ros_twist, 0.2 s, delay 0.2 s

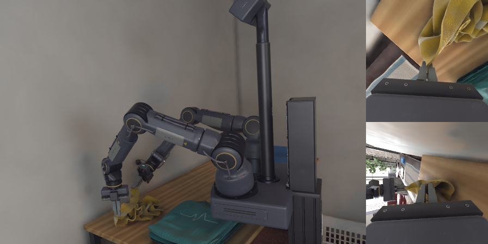R 658 -9 869, 20 83 -53, 19 -56 -80, 6. L 584 217 844, 0 0 -100, -85 -53 0, 3. Base. Camera -249 1125 1404, 46 -88 -15, -89 -45 -8

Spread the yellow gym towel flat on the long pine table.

right_twist: {linear: {x: -0.044, y: -0.023, z: 0.072}, angular: {x: -0.22, y: -0.47, z: 0.32}}
right_gripper: {position: 0.007}
left_twist: {linear: {x: -0.002, y: -0.008, z: 0.089}, angular: {x: 0.00, y: 0.00, z: -0.32}}
left_gripper: {position: 0.001}
cmd_vel: {linear: {x: 0.000, y: 0.000}, angular: {z: 0.00}}
